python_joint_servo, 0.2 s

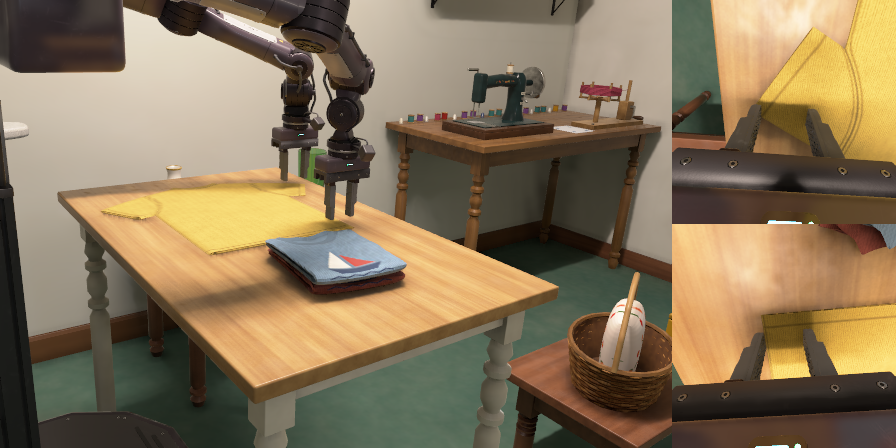R joints 75 25 -101 66 -69 -5 42, 546 -159 815, 0 0 -100, -100 1 0, 40. L joints 76 2 -114 24 -67 16 28, 629 151 815, 0 0 -100, -100 0 0, 48. Torso joints 780. Base. Camera -223 -1171 1211, 57 76 -32, 81 -59 5
right.servo_j([1.314, 0.430, -1.766, 1.152, -1.200, -0.093, 0.733])
right.gripper.move(0.040)
left.servo_j([1.332, 0.028, -1.993, 0.419, -1.162, 0.275, 0.496])
left.gripper.move(0.048)
torso.move(0.780)
base.move(0.000, 0.000, 0.000)

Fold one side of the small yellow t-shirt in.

right.servo_j([1.306, 0.426, -1.769, 1.139, -1.190, -0.094, 0.724])
left.servo_j([1.318, 0.014, -2.007, 0.390, -1.152, 0.288, 0.491])
